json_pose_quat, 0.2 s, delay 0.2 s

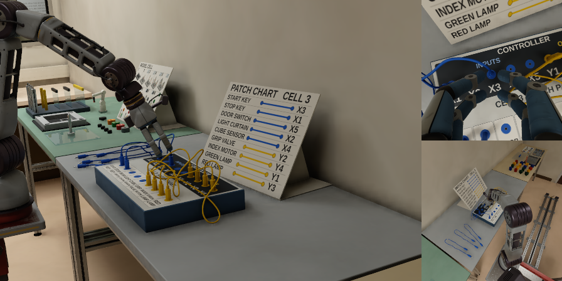R 756 -315 110, 41 -10 -91, -23 -97 1, 18, tips 19 -17 146, 18 17 146, -18 17 147, -18 -17 146. Base. Camera 219 -1824 510, 41 88 -23, 90 -43 -6
{"arm": {"position": [0.756, -0.315, 0.110], "rotation": [0.028, 0.970, -0.114, 0.215], "gripper": 0.018, "thumb": [0.019, -0.017, 0.146], "index": [0.018, 0.017, 0.146], "middle": [-0.018, 0.017, 0.147], "ring": [-0.018, -0.017, 0.146]}, "base": [0.000, 0.000, 0.000]}

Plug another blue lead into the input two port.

{"arm": {"position": [0.731, -0.275, 0.173], "rotation": [0.012, 0.989, -0.116, 0.088], "ring": [-0.018, -0.017, 0.147]}}
